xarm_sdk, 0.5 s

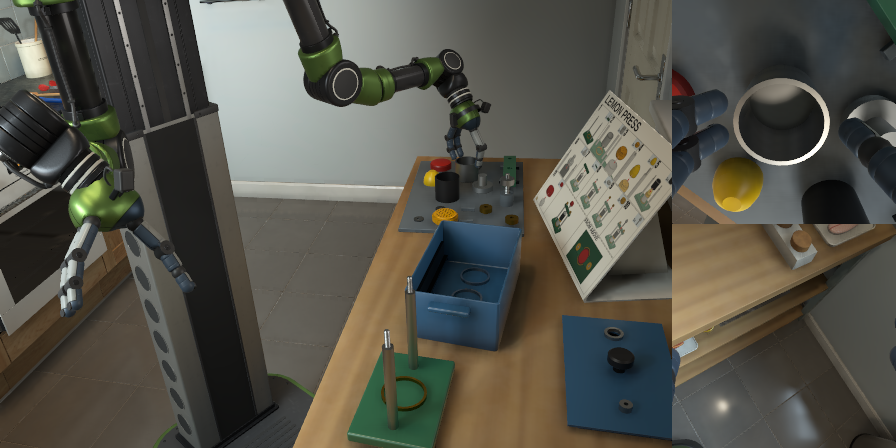R 455 -354 307, 67 -24 -71, 1 -95 32, 126, tips 0 -75 146, 12 74 147, -12 74 147. L 216 664 70, 2 7 -100, 96 -27 0, 67, tips 0 43 146, 12 -42 147, -12 -42 147. Base. Camera 1102 -579 707, -67 58 -47, 69 72 -9
right.set_servo_cartesian([454.9, -354.4, 307.4, 155.5, -39.0, 16.4])
right.set_gripper_position(850)
right.move_thumb(0.0, -74.9, 145.6)
right.move_index(11.5, 73.7, 146.7)
right.move_middle(-11.5, 73.7, 146.7)
left.set_servo_cartesian([215.8, 663.9, 69.6, 179.9, -4.3, 74.6])
left.set_gripper_position(455)
left.move_thumb(0.0, 42.9, 145.6)
left.move_index(11.5, -41.7, 146.6)
left.move_middle(-11.5, -41.7, 146.6)
base.move(0.0, 0.0, 0.0)

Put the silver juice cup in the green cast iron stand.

right.set_servo_cartesian([454.9, -354.5, 307.3, 155.4, -39.0, 16.4])
right.move_index(11.5, 73.6, 146.8)
right.move_middle(-11.5, 73.6, 146.8)
left.set_servo_cartesian([216.1, 664.3, 54.0, 179.9, 0.1, 74.6])
left.set_gripper_position(444)
left.move_thumb(0.0, 41.9, 145.6)
left.move_index(11.5, -41.2, 146.6)
left.move_middle(-11.5, -41.2, 146.6)
base.move(-0.1, 0.0, 0.0)
